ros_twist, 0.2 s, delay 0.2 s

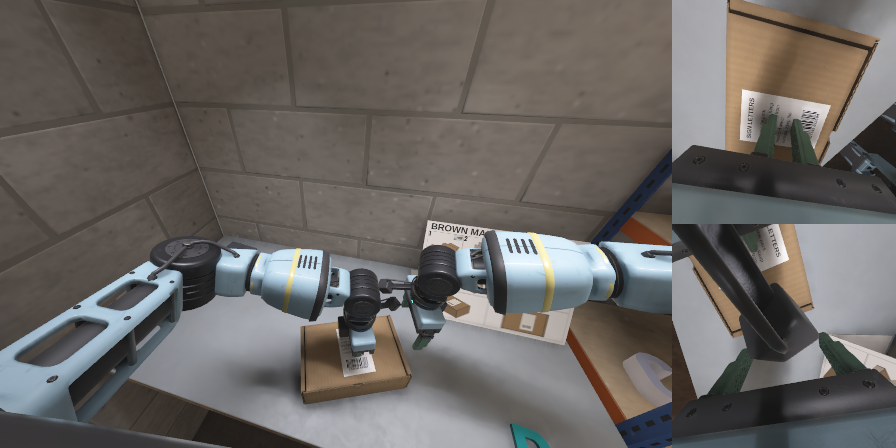R 418 -138 146, 10 2 -100, 99 14 10, 92. L 377 -8 89, 0 0 -100, -97 -23 0, 20. Base. Camera 97 10 659, 81 9 -58, 11 -99 0

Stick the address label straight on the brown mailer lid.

right_twist: {linear: {x: 0.000, y: 0.000, z: 0.000}, angular: {x: 0.00, y: 0.00, z: 0.00}}
right_gripper: {position: 0.092}
left_twist: {linear: {x: 0.000, y: -0.001, z: -0.013}, angular: {x: 0.00, y: 0.00, z: 0.00}}
left_gripper: {position: 0.020}
cmd_vel: {linear: {x: 0.000, y: 0.000}, angular: {z: 0.00}}
